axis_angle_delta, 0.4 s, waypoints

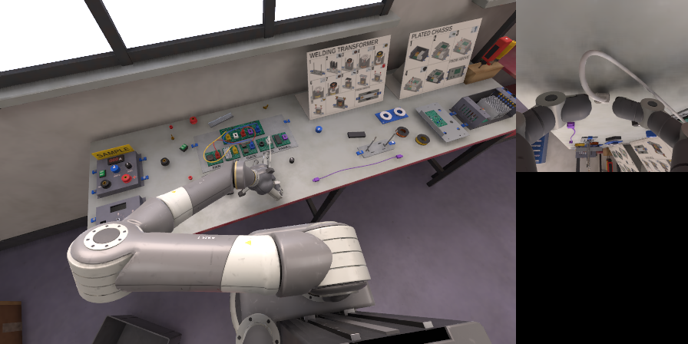R 421 18 15, 24 -57 -79, 95 31 7, 20, tips 0 -23 158, 30 125 157, 0 20 160, -30 124 157. Base. Camera 6 149 853, 49 -7 -87, -13 -99 0

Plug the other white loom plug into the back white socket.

position: 0.1 0.2 0.1; rotation: 0.90 0.35 -0.25 16.6; thumb: 0.0 0.0 0.0; index: 0.0 0.0 0.0; middle: 0.0 0.0 0.0; ring: 0.0 0.0 0.0
base: 0.0 0.0 0.0
